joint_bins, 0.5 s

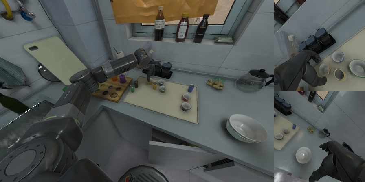R joints 114 63 -67 121 83 -98 56, 444 -256 1054, 0 0 -100, 100 0 0, 96, tips 15 -12 123, 21 106 124, 4 106 125, -13 107 122, -28 104 102. L joints 89 46 -74 85 57 -71 45, 651 272 864, 0 0 -100, -100 -9 0, 60, tips 15 -9 124, 23 -84 126, 6 -84 126, -10 -40 66, -21 -39 60. Torso joints 187. Base. Head 32 37. Camera 146 45 1272, 58 42 -70, 52 -85 -8

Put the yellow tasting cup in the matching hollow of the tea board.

128 128 128 128 128 128 128 255 128 128 128 128 128 128 128 128 128 128 128 128 128 128 128 123 128 127 128 124 133 130 160 128 128 128 128 128 128 128 128 128 128 128 128 128 128 128 128 128 128 128 128 128
